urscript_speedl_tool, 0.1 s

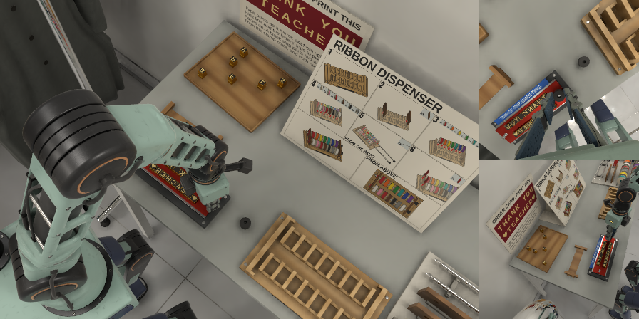R -40 1065 352, 0 100 1, 45 0 -89, 25. Camera 1129, 3 92 39, 100 -3 0

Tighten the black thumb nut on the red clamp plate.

speedl(in_tool([-0.004, 0.000, 0.000, -0.01, 0.02, 2.08]), a=5)
rq_move(229)
